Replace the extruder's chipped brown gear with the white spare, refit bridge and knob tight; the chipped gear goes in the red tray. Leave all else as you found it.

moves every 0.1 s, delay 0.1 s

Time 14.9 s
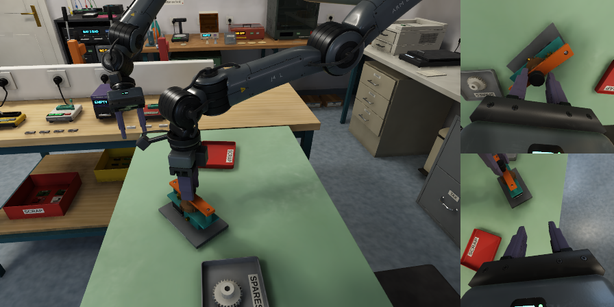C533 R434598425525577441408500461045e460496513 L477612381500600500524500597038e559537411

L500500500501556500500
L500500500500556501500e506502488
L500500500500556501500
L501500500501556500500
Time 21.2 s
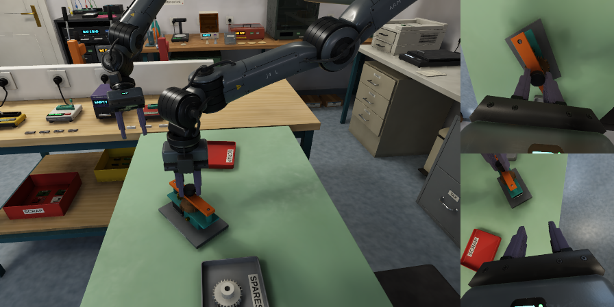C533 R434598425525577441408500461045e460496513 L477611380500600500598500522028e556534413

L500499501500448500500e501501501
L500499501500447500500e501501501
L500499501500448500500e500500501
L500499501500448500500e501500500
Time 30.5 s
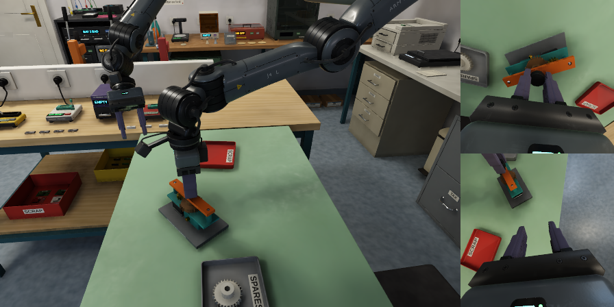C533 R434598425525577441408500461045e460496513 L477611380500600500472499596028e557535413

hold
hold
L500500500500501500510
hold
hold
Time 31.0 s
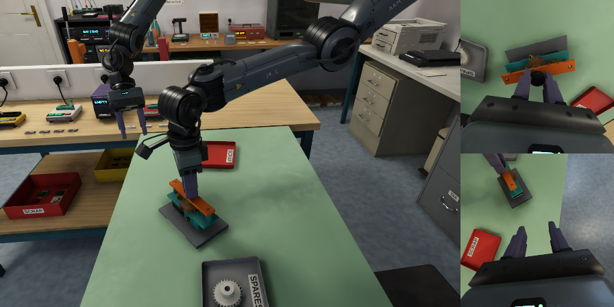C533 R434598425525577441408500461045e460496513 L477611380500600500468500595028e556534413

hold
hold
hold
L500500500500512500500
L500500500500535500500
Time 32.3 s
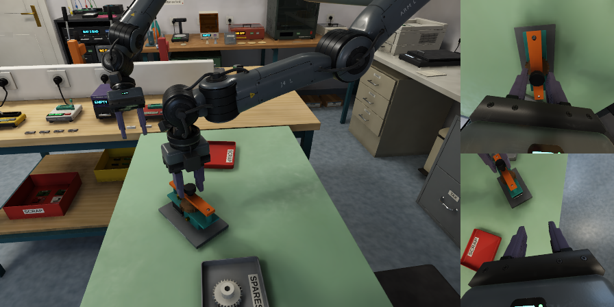C533 R434598425525577441408500461045e460496513 L477611380500600499593500537038e562539406

L499499500500555500500
L500500500500555500500
L500500500501555500500
L500500500501555500500e490481487
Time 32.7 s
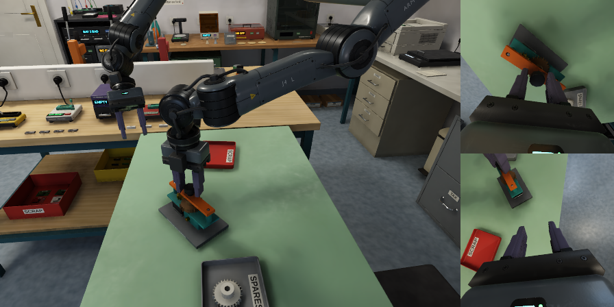C533 R434598425525577441408500461045e460496513 L477611381500600500589500455038e561535401

L500499500500555500500
L500500500500555500500
L500500500500555500500
L500500500500555500500
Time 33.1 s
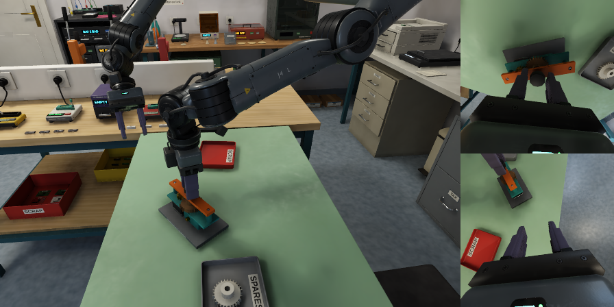C533 R434598425525577441408500461045e460496513 L477611381500600500526500403038e556527396

L500500500500555500500
L500500500501555500500
L500499500500556500500e496494501
L500499500500556500500e502503500
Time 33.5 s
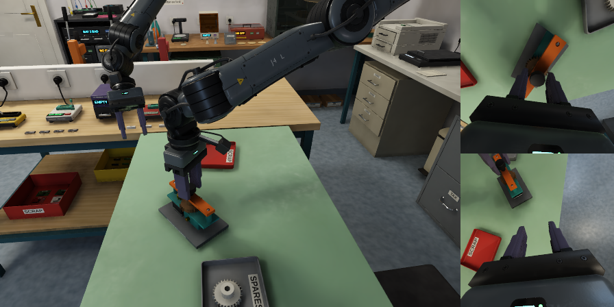C533 R434598425525577441408500461045e460496513 L477611380500600500445500416038e552519396

L501501501500555500500
L500500500500555500500e500500500
L499499500500556501500e501502500
L500501500500556500500e500500500
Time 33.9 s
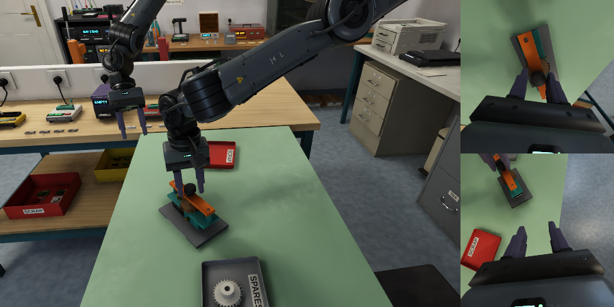C533 R434598425525577441408500461045e460496513 L477611380500600500401500485038e552520396

L500500500500556500500e500500500
L499499500500556501500
L500500500500556501500e500500500
L500500500500555500500e502503500
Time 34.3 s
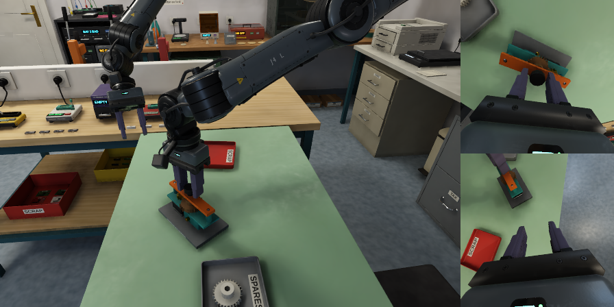C533 R434598425525577441408500461045e460496513 L477611381500600501424499565038e552519396

L500501500500543500500
L499500500500521500500
hold
hold
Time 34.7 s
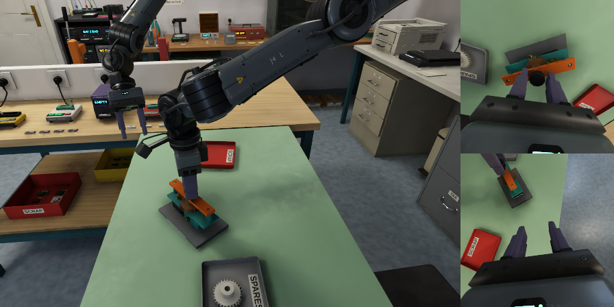C533 R434598425525577441408500461045e460496513 L477611380500600500474500596038e552519396

hold
L501501500499500501462
L501502500e505508498
Le502504500
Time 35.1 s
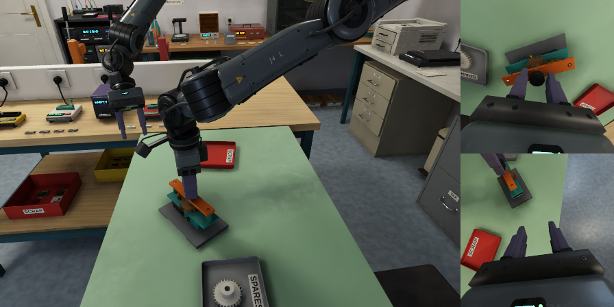C533 R434598425525577441408500461045e460496513 L477611381500600500474500597038e552520396

hold
hold
hold
hold
L500500500500478500500
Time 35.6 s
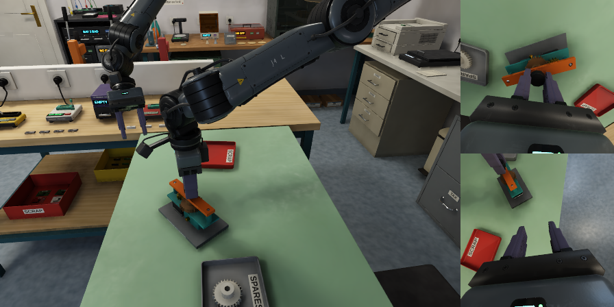C533 R434598425525577441408500461045e460496513 L477611381499600500474500597028e553521395

L500500500500456500500
L500500500500448500500e509516502
L500500500501448500500
L500500499501448500500
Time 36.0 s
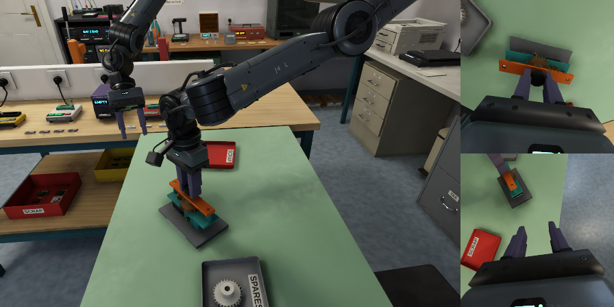C533 R434598425525577441408500461045e460496513 L477611381500600499422500563028e555525396

L500500499500448500500
L500500499500448500500
L501500499500448501500e511520512
L501500499500448501500
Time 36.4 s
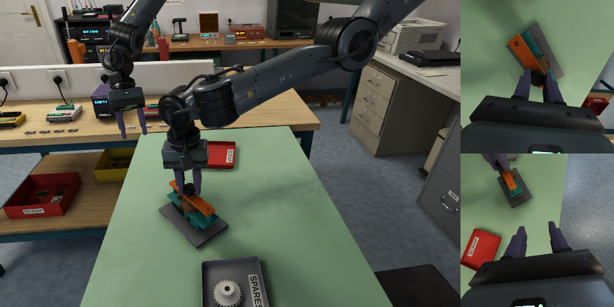C533 R434598425525577441408500461045e460496513 L477611381500600500401500489028e559531399

L501500499500448500500
L501500499500448500500
L502500499500448500500
L502500500500448500500
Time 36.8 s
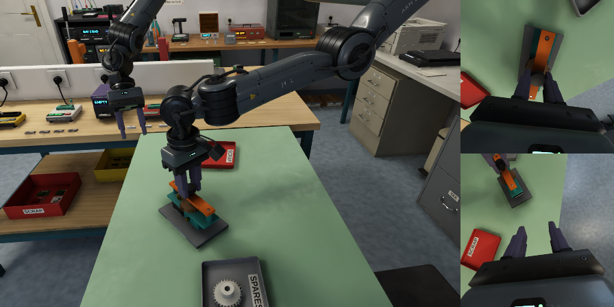C533 R433598425525577441408500461045e460496513 L477611381500600500438500422028e562537404

L502500500500448500500
L502500500500448500500
L502500500500448500500
L502500500500448500500
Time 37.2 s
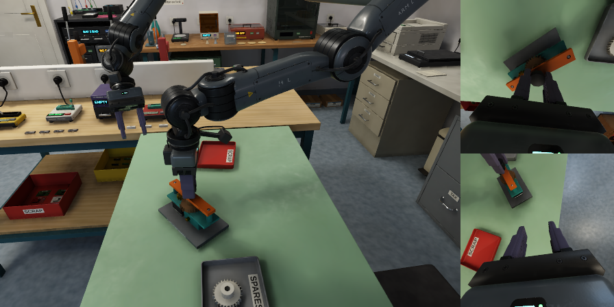C533 R433598425525577441408500461045e460496513 L477611380499600500513500401028e562539408

L502500501501448500500
L502500501501448500500
L502500501501449500500
L501500501501448499500e492492503
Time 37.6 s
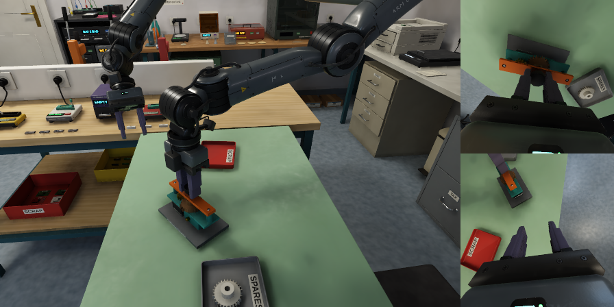C533 R433598425525577441408500461045e460496513 L477611380499600499585501448028e558536413

L501500502501448499500e496496502
L501500502500448500500e499500502
L501500502500448500500e500500501
L501500502500449500500e500500500
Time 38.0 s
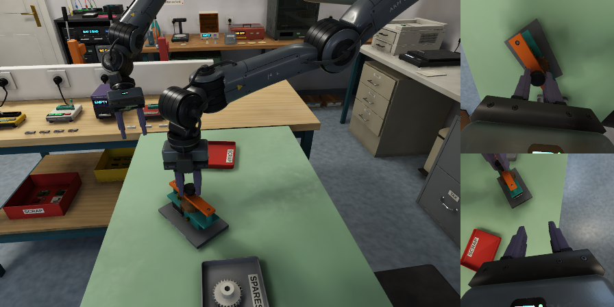C533 R434598425525577441408500461045e460496513 L477611380499600500599501515028e557535413

L501500502500449500500e501501501
L500500502500448500500e500501501
L500499502500448500500e501501500
L500499502500449500500e501501501
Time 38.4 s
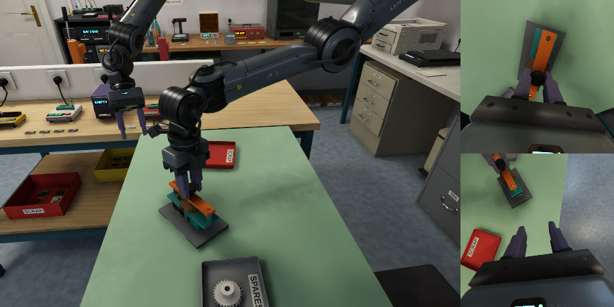C533 R434598425525577441408500461045e460496513 L477611380500600500559500581028e557535413

L500498502500449500500e500500501
L500498501500448500500e500500501
L499498501500452500500e501500501
L499499501500470500500
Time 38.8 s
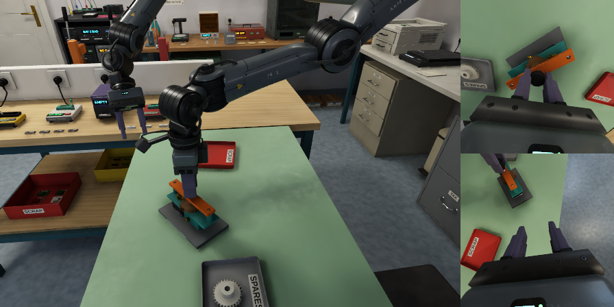C533 R434598425525577441408500461045e460496513 L478610380500600500485500599028e557535413

hold
L500500500
hold
R501500499 L500499500
R505501495500499500500 L500495499
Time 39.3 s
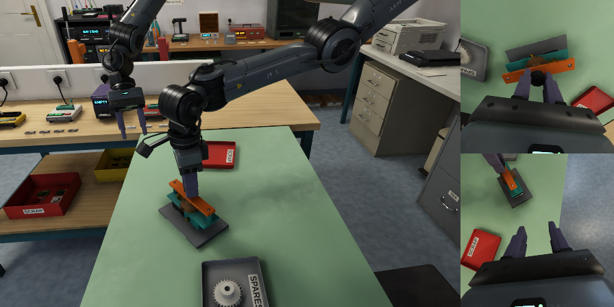C533 R434598425525577441408500461045e460496513 L477610381500600500468500595028e557535413

R510502489500497500500 L502490499500504500500
R518503480500495500500 L505489498500523500500
R525505474500494500500 L508491497500544500500
R530506469500493500500 L514494494500553500500
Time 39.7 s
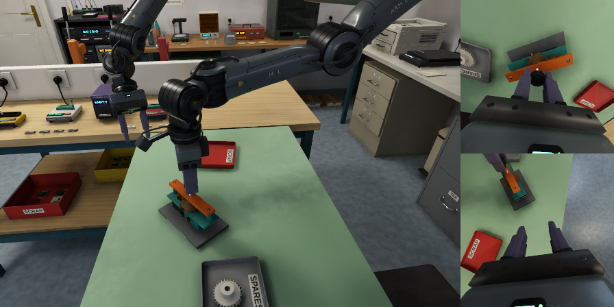C533 R438599421527577442410500457045e460497509 L478607380500600500483500599028e559538413

R533506467500492500500 L519497492500555500500
R534505465500492500500 L523500490500555500500
R533505465500492500500 L526501489500555500500
R533505465500492500500 L528501488500555500500
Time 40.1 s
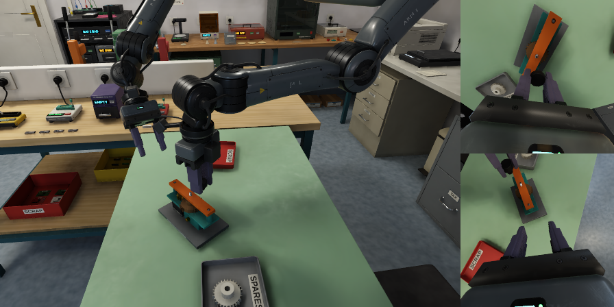C533 R452601406534577446415500447045e464500497 L486605377500600499561501579028e570547410

R532506466500492500500 L529502488500555499500
R530505468500493500500 L529502488500555499500
R527504471500493500500 L529503488500555500500
R521504479500495500500 L529504489500555499500e513507502
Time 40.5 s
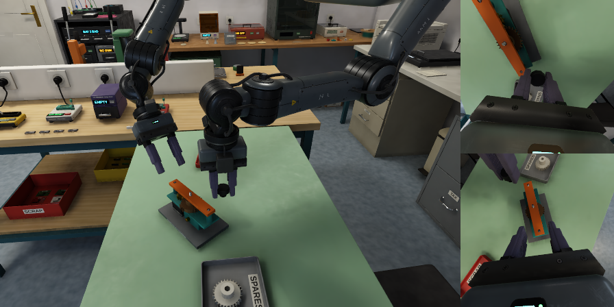C533 R467604392540577450422500437045e471504483 L499606372499600499600501507028e582554409

R514503486500497500500 L528507489500555499500
R507501492500498500500 L526510489501556499500
R504500495 L525514490500556499500
L521518491500555500500
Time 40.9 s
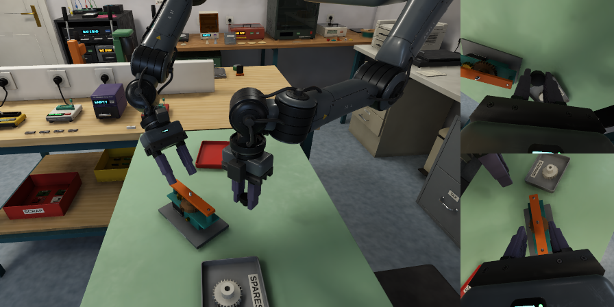C533 R474605385544577453426500432045e476506475 L513609367500600500564500423028e588557410

L518522493500555500500
L515525494500555500500
R500500500 L512526495500555499500
L509522495500555500500
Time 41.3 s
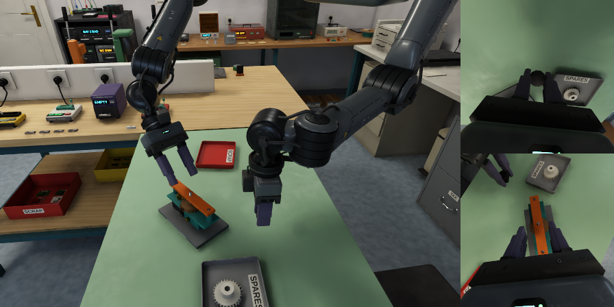C533 R474605384544577453426500432045e477506475 L520618364499600499495499400028e592557404

L506517496500555500500
L505515498500555500500
L504514499500555500500
L503511499500555500500
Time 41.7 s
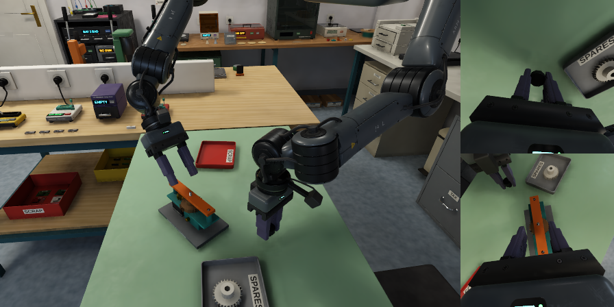C533 R474605384543577453426500433045e476506475 L523627362500600499422499437028e596553389

L501509499500555500500
L500507499500555500500
L500507500500555500500
L500507500500555500500
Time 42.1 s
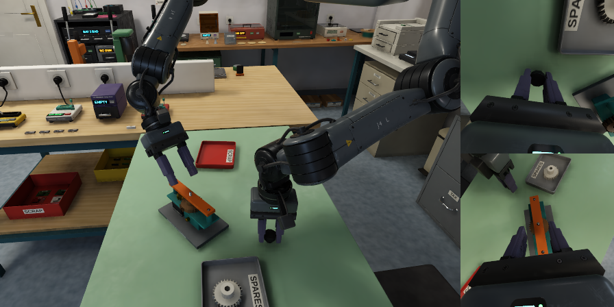C533 R474605384543577453426500433045e476506475 L524632362500600499404500526028e596546378

L500506500500551500500
L500503500500532500500
L500501500
hold
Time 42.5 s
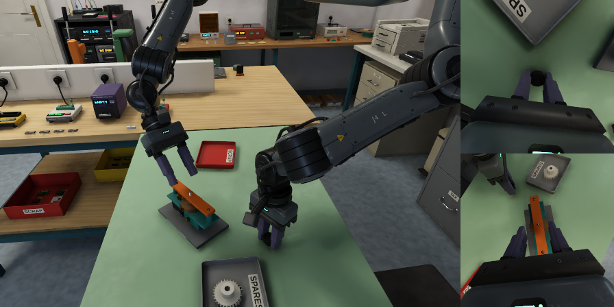C533 R474605384543577453426500433045e476506475 L524634362499600500434500575028e595542375

L500501500500500500500
hold
R501501500 L500501500500500500518
R503508497500499500500
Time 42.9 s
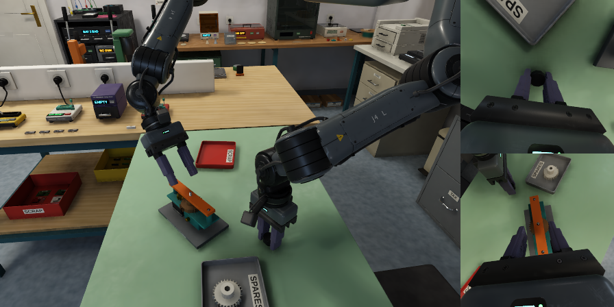C533 R474605384543577453426500433045e477506475 L524634362500600500436500577028e595542374

R505515493 L500501500500499500500
R506517493500499500500
R503516496
R501515498
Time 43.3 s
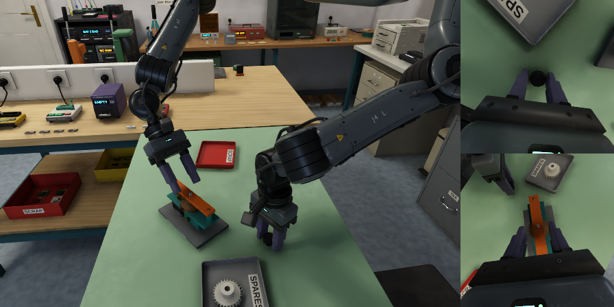C533 R476611382544577453427500431045e484514470 L524634362500600500436500576046e595542374

R500513499
R501507500
R500502500
hold
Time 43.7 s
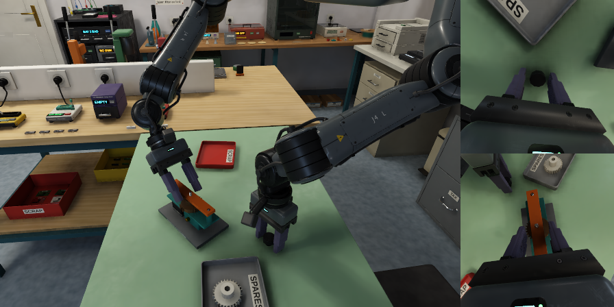C533 R476615382544577453427500431045e488518469 L524634362500600500435500576046e595542375

hold
hold
R500500500500500500460 L500489500e502501501
R499500500500500500460 L500479500
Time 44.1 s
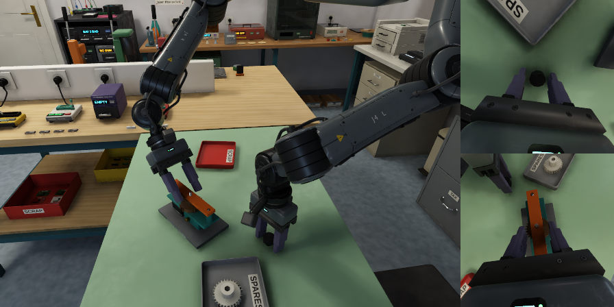C533 R476615382544577453427500431045e488518469 L524632362500600500435500576046e595542375

R500500500500500500460 L499473500498501502500
L498472499497502505500
R500500500500500500460 L497478499495504509500
R500500500500500500470 L496485499493506512500
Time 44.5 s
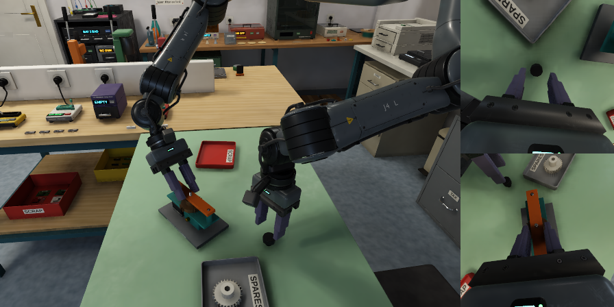C533 R476615382544577453427500431024e488518469 L523622362494600496437499578046e599542373

L496489499492506513500
L495489499492506514500
L495488499492506514500
L495487499492506514500
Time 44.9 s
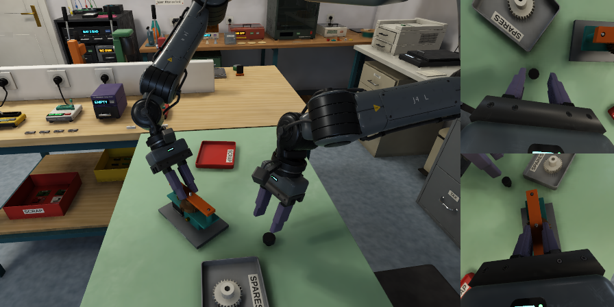C533 R476615382544577453427500431023e488518469 L521616361473595485445497583046e614543370

L494487500492506514500
L495488500492506514500
L495487500492506514500
L495487500492506514500
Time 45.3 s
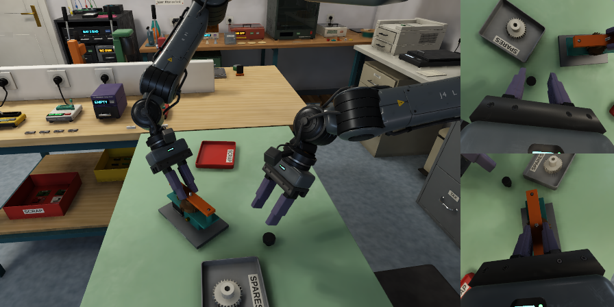C533 R476615382544577453427500431023e488518469 L519611361453586478453498588046e627541367

L495487499493506513500
L497489500494505511500
L497492500495503509500
L498496500497502506500
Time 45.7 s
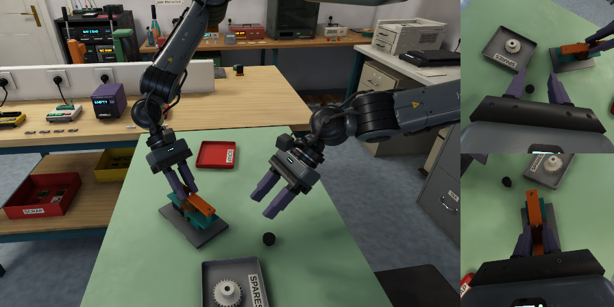C533 R476615382544577453427500431023e488518469 L517605361437573474461500592046e636537365

L499497500
L500498499499500501500
L500499499499500501500
L500501500
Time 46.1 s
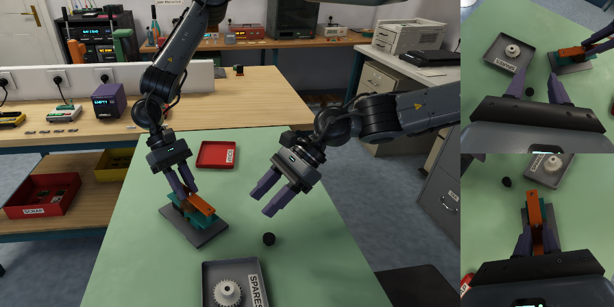C533 R476615382544577453427500431023e488518469 L517604361434570473462500593046e638536365

hold
hold
R500494500 L492500504
R500487500 L483500509
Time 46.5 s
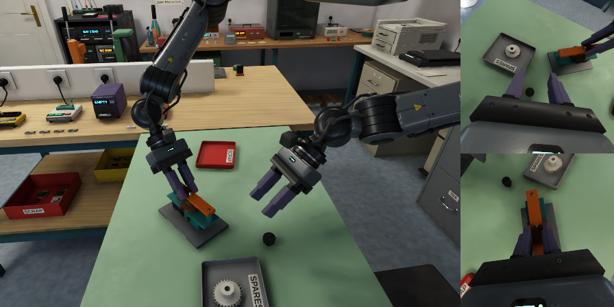C533 R476615382544577453427500431023e488518469 L516605361434570473462501593046e638537365

R499478501 L471499515
R496474504 L463500519e468518513
R484478516500503500500 L456500522
R473485529500507500500 L455500523
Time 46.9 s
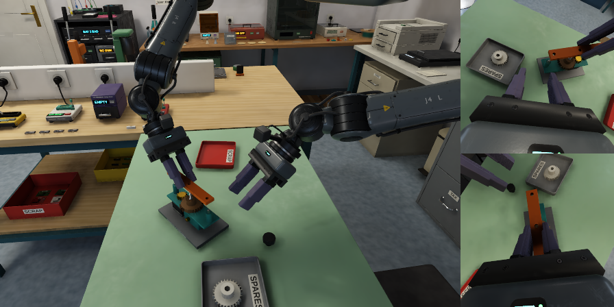C533 R475606383544577453427500432023e480509473 L503605368434570473462500593046e628542369

R467490536499509500500 L455499523
R466493536499509500500 L457500522
R466496537500509499500 L465500518
R466495536500508499500 L474500514
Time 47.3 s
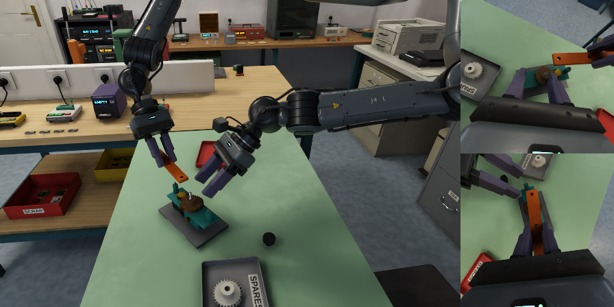C533 R460602398537577447418499442023e468501488 L483605377434570473462500593046e609547375

R466495536500508500500 L484500508
R466495536500509500500 L492500504
R468496535500509500500 L497500501
R471496532500507500500
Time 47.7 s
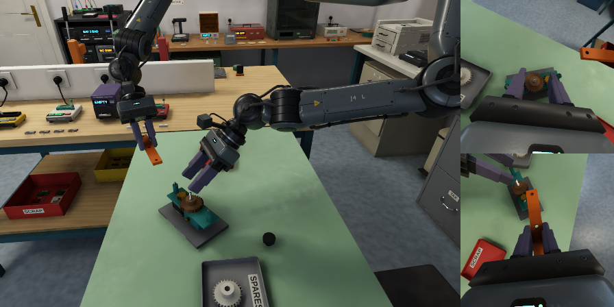C533 R445600414530576443411500454023e462498503 L477605380434570473462501593046e600547379

R477497524500505500500
R484498516500504500500
R491499509 L501500499
R496499505500501500500
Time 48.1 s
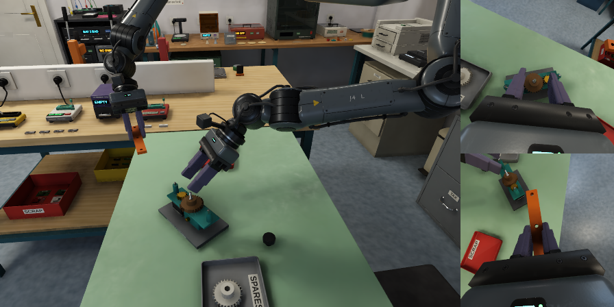C533 R436598423525576441408500461023e460497512 L477604380434570473462500593046e600547379

R498499502
hold
hold
hold
L497510499
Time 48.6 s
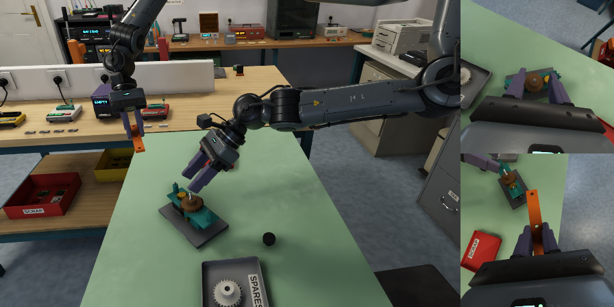C533 R435598424525576440408500461023e460497513 L477604380434570473462500593046e600547379

L495519498
L495520498
L497518499
L499516499
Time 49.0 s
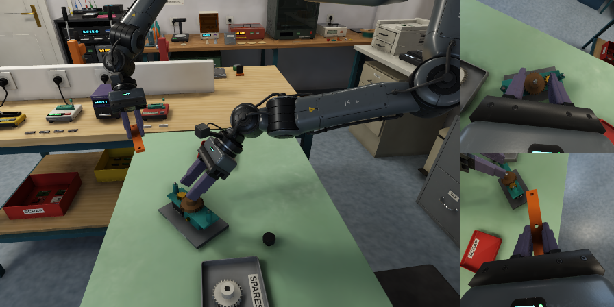C533 R435598424525576440408500461023e460497513 L475611380434570473462500593046e598548380

L500514499
L500508500
hold
L500500500
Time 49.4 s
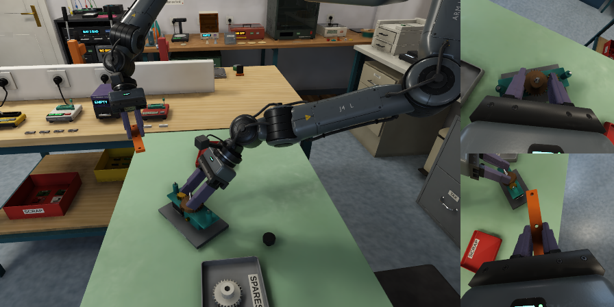C533 R435598424525576440408500461023e460497513 L475616379434570473462500593046e596548382

hold
L500500500501500500460
L500500500501500500460
L500500500500500500460
hold
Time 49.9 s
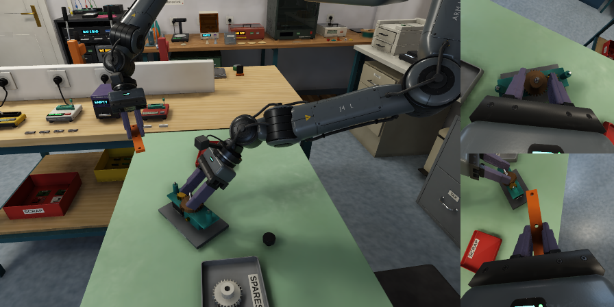C533 R435598424525576440408500461023e460497513 L475616379434570473462500593046e596548382

L500500500500500500464
hold
hold
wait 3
L500492500e504502500
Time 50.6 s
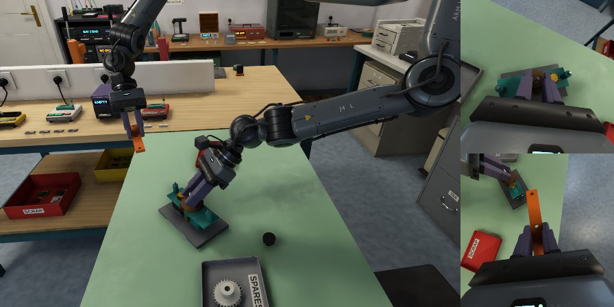C533 R435598424525576440408500461023e460497513 L475617380434570473462500593023e596548382

L500484500
L500481500
R500500500 L500479500
L501473505500501500500
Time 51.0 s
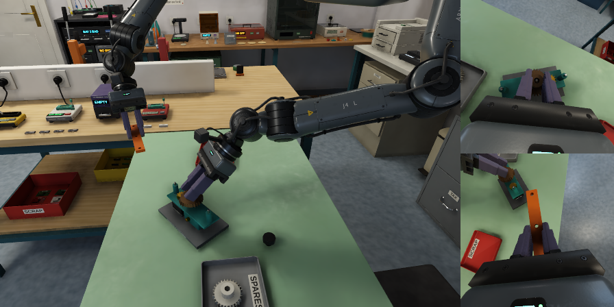C533 R435598424525576440408500461023e460497513 L475611380434570473462500593023e598548381

L502469514500503500500
L504480530500506500500
L507496544500508500500
L509505552500510500500
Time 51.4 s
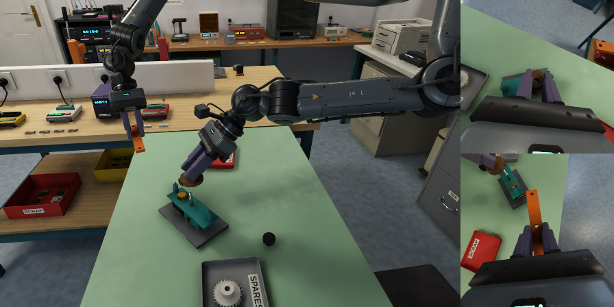C533 R435598424525576440408500461023e460497513 L476600386432570476467500594023e600548379

L509507551500510500500e503507509
L508510549500510500500
L508514550501510501500
L508517549500510501500
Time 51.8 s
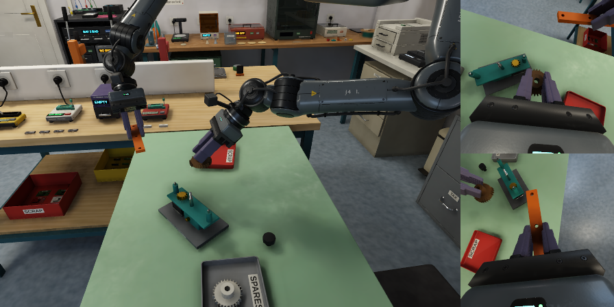C533 R435598424525576440408500461023e460497513 L480604411429570488483500599023e601551383

L508519547500510500500
L508520547500510500500
L508521547500509500500
L508521545500509500500
